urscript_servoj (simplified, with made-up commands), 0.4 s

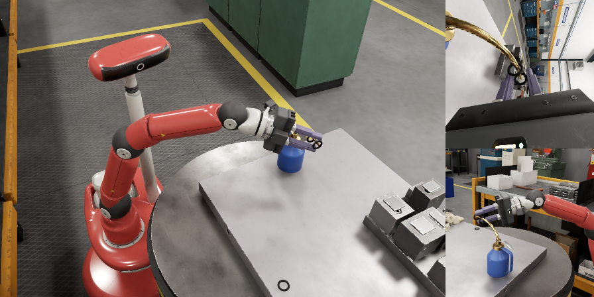R joints -38 15 20 56 -3 34 80, 457 530 1082, 53 81 -25, 2 29 96, 27. Torso joints 192. Camera 1022 37 1706, -68 28 -67, 39 92 0
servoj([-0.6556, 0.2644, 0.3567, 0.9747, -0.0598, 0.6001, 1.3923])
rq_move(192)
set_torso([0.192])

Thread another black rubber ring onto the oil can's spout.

servoj([-0.6526, 0.2577, 0.3630, 0.9853, -0.0472, 0.5999, 1.3897])
rq_move(167)
